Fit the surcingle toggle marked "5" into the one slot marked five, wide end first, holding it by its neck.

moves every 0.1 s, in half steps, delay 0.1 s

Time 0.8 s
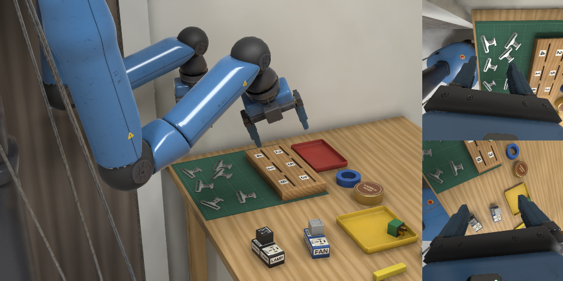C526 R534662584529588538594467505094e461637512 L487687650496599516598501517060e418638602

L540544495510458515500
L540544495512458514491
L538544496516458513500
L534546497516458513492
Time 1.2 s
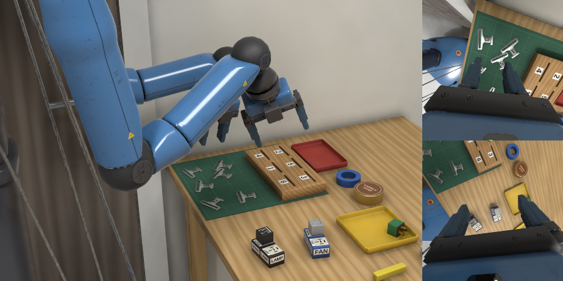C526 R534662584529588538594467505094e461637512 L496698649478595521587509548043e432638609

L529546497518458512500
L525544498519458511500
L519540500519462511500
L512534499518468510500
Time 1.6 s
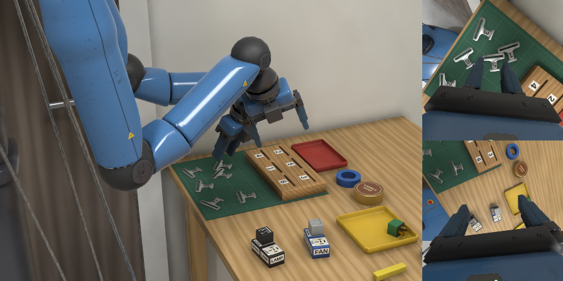C526 R534662584529588538594467505094e461637512 L503708649461589524566508575035e449636613

L506526501517474508500
L501520502513480506500
L498514501509486503500
L496510501507490503500
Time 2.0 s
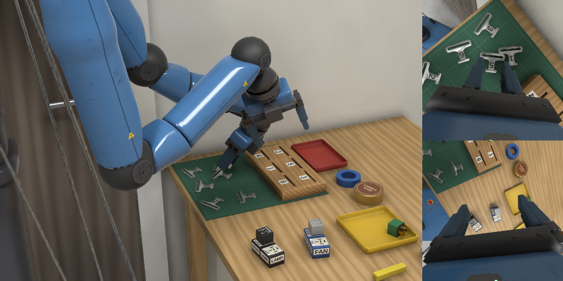C526 R534662584529588538594467505094e461637512 L504714649451583527550502586035e461631616

L497506499506494501500
hold
L500498500
hold
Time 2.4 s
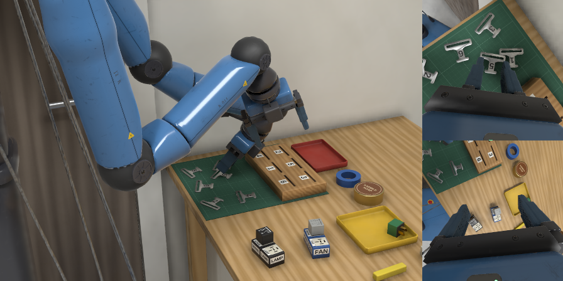C526 R534662584529588538594467505094e461637512 L503715649449582528547499588035e464630616

hold
L498504501
L497510502
L497514502498500501500
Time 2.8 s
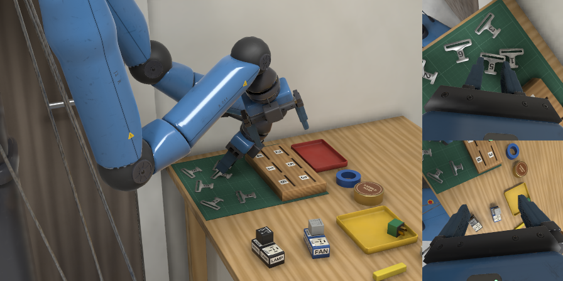C526 R534662584529588538594467505094e461637512 L503715649449582527547500588035e464630616

L497518502
L497516502
L497512502
L498508501
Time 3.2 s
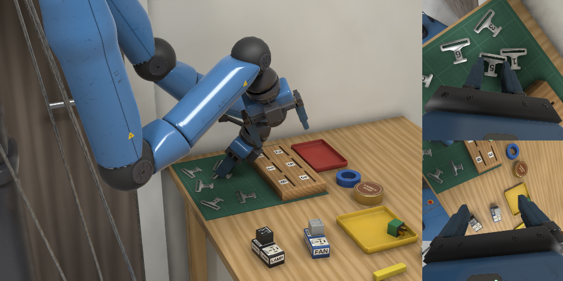C526 R534662584529588538594467505094e461637512 L502719650449582527547501588035e466629617

L498506501
hold
L500500500499500498465
hold
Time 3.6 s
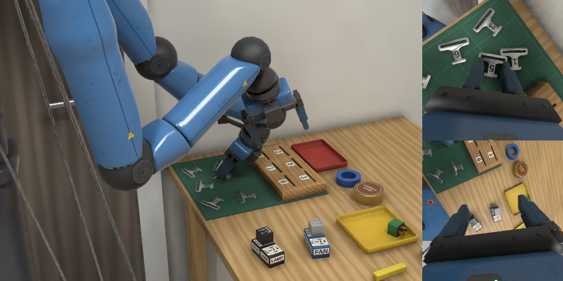C526 R534662584529588538594467505094e461637512 L502720650449582527547500588035e467629617

L500500500500500500500
hold
hold
hold
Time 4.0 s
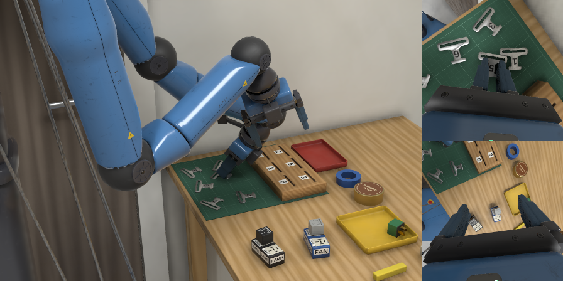C526 R534662584529588538594467505094e461637512 L502720650450582527547500588013e467629617

hold
hold
L500490500
L504478499
L512466499502498496500
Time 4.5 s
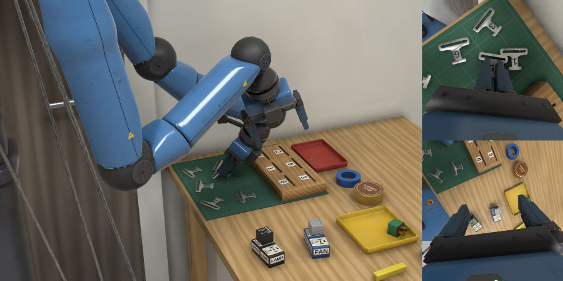C526 R534662584529588538594467505094e461637512 L502719650449582527547501588012e466629617

L519458500505498489500
L523458499507494478500
L528464498511490469500
L532470501512490463500
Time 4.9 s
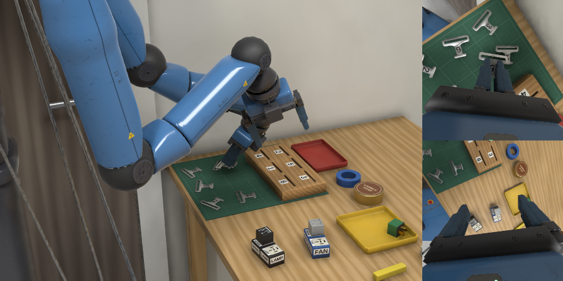C526 R534662584529588538594467505094e461637512 L506711650457586528545493589012e459632615

L536474500512490463500
L539478501509488463500
L540480500506488462500
L543482500505488463500
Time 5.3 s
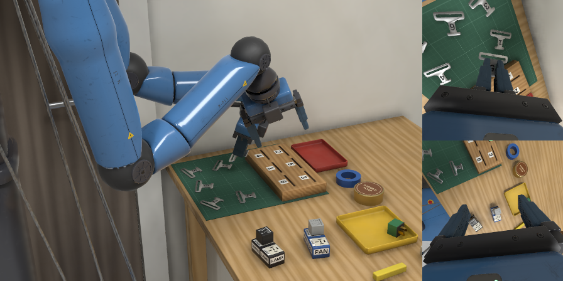C526 R534662584529588538594467505094e461637512 L514705650479592533532475591012e450635612

L543486500505488463500
L543488500503490462500
L545492499501490461500
L545494499499488462500
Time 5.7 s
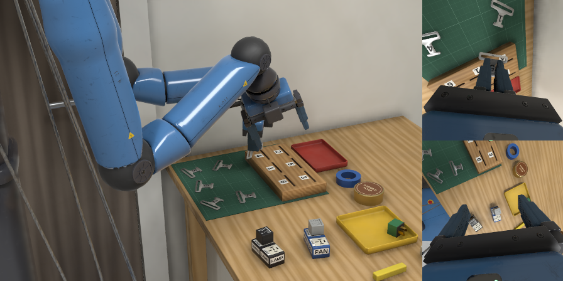C526 R534662584529588538594467505094e461637512 L524702650503594535515465592012e445637611

L543496500499488462500
L543498500498490461500
L542500499495490460500
L539502498493490461500
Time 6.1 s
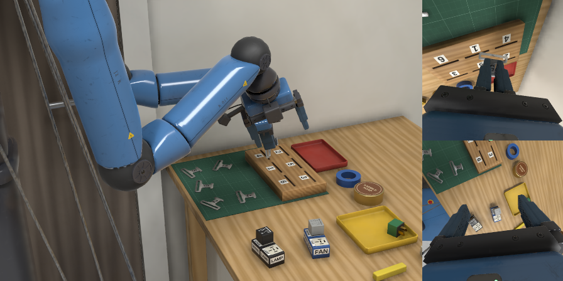C526 R534662584529588538594467505094e461637512 L534701650527589536496464593012e441637610

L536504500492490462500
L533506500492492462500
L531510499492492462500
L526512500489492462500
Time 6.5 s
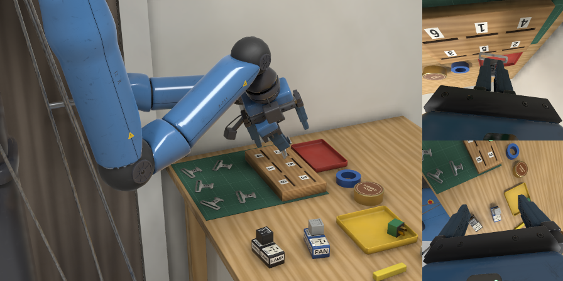C526 R534662584529588538594467505094e461637512 L542702650549580534480473594012e438638610

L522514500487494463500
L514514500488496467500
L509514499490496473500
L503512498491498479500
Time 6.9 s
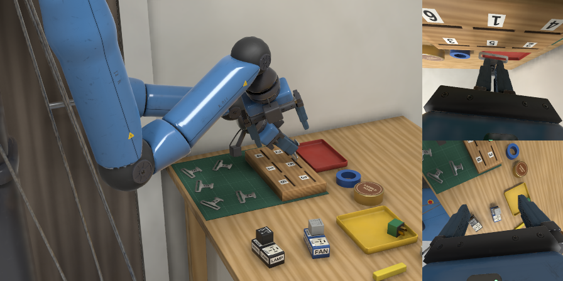C526 R534662584529588538594467505094e461637512 L548705650568567530469489594012e436638610

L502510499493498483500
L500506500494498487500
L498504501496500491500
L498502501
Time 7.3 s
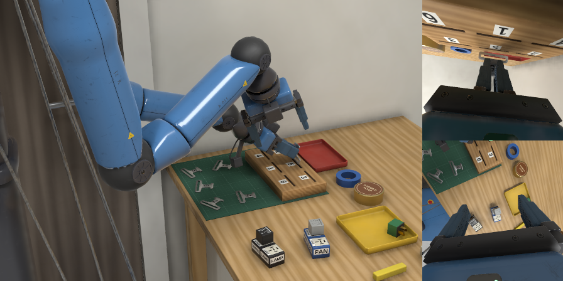C526 R534662584529588538594467505094e461637512 L548707650576558528466498594012e435638610

L500500500
hold
hold
hold
L503504501501498497504
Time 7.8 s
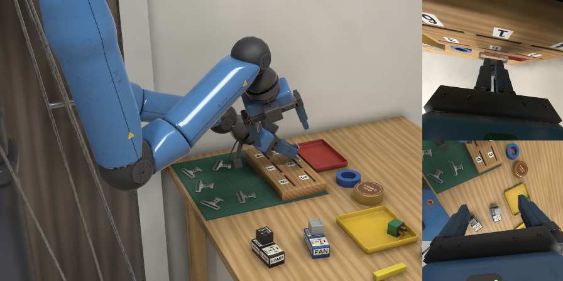C526 R534662584529588538594467505094e461637512 L548707650577557528467500594012e435638610

L504508499503498493500
L504506499503500493500
L503504501
L500504500499500498500
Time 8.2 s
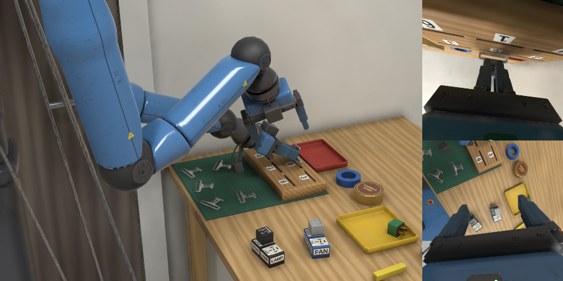C526 R534662584529588538594467505094e461637512 L549708650579554529466499594012e436638610

L500504500
L500504500
L500504500
L500504500
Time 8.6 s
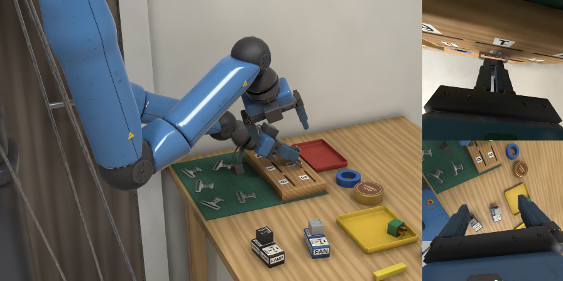C526 R534662584529588538594467505094e461637512 L549710650580553529466500594012e437638610

L500504500
L497504499499500506500
L496506498496500512500
L496506498495500518500
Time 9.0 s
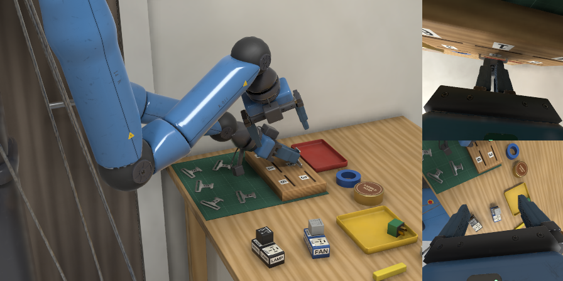C526 R534662584529588538594467505094e461637512 L549711650579555528466500594012e438638611

L497504499493500522500
L497504499490500525500
L497504499490500525500
L497504499493500522500
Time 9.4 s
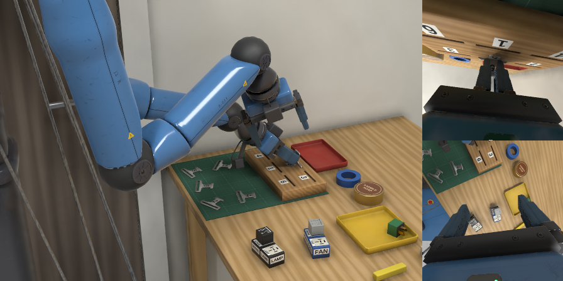C526 R534662584529588538594467505094e461637512 L548712650569568525466500594012e440638611

L499504498494500516500
L499502498497500509500
hold
hold
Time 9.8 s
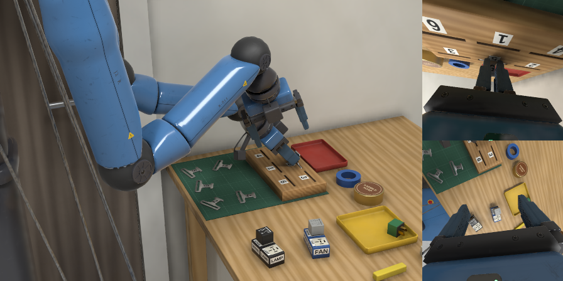C526 R534662584529588538594467505094e461637512 L548712650560577522466500594012e443637612

L500502500
L500502500500500500526
hold
hold
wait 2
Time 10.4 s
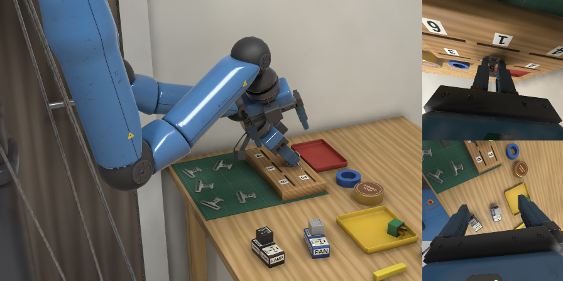C526 R534662584529588538594467505094e461637512 L548713650560577522466500594026e443637612

hold
hold
L496490498
L492478498
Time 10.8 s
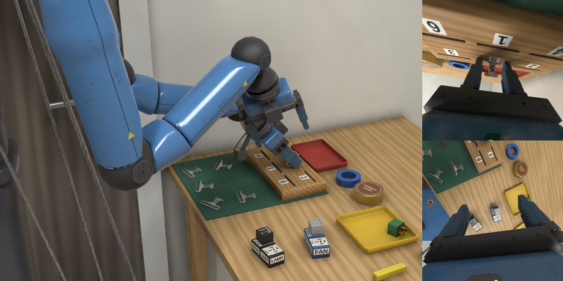C526 R534662584529588538594467505094e461637512 L548713650560577522466500594038e443637612

L485464496
L481448493
L480442492
L480444492
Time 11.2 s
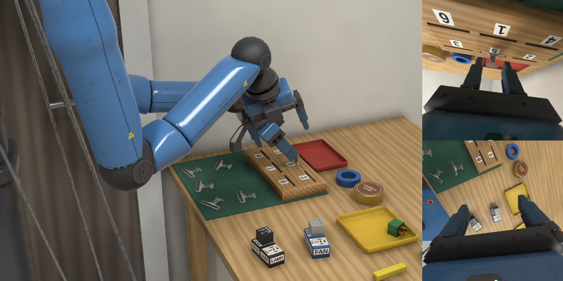C526 R534662584529588538594467505094e461637512 L545705649560577522466500594038e437638610

L484454494
L489468498
L494484499
hold
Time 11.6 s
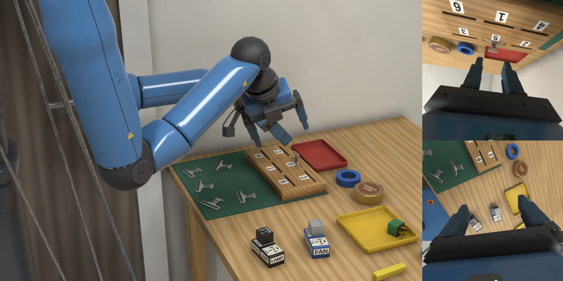C526 R534662584529588538594467505094e461637512 L541695647560577522466500594038e431639608

hold
hold
hold
hold
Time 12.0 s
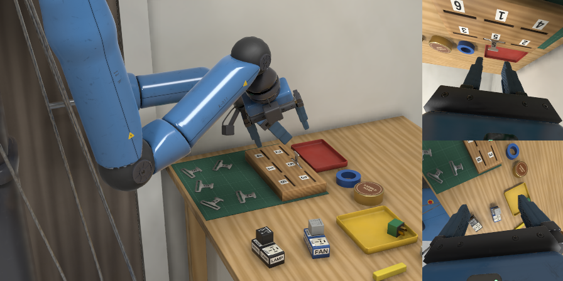C526 R534662584529588538594467505094e461637512 L541694647560577522466500594038e431639608

hold
hold
hold
hold
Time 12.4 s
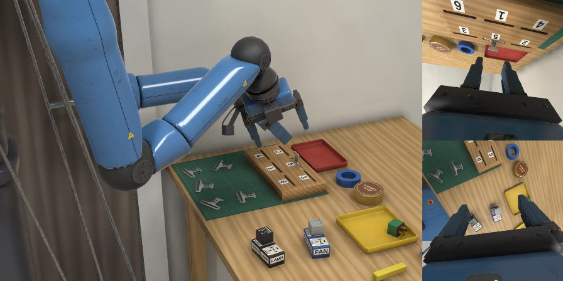C526 R534662584529588538594467505094e461637512 L541694647560577522466500594038e431639608

done
